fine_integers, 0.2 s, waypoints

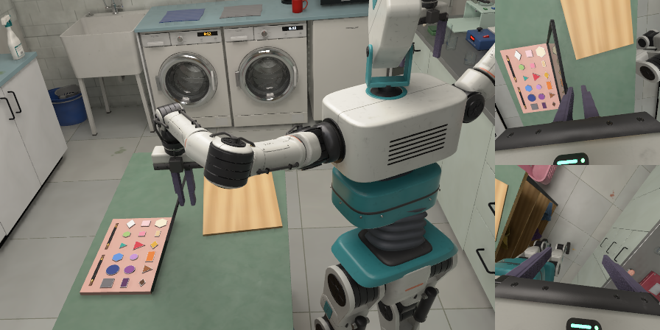R 314 -308 392, 0 0 -100, 0 -100 0, 128. L 198 530 202, 0 -1 -100, -42 -91 0, 19. Base. Camera -816 691 963, 79 -27 -55, -37 -92 -8
31440,-30775,39154,-31404,-4,-8,12800,19845,52984,20154,30629,-6733,72,1938,0,0,0

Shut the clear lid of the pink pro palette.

31487,-30786,39169,-31407,1,-3,12800,20590,54840,21154,30662,-6739,81,1991,1,3,3
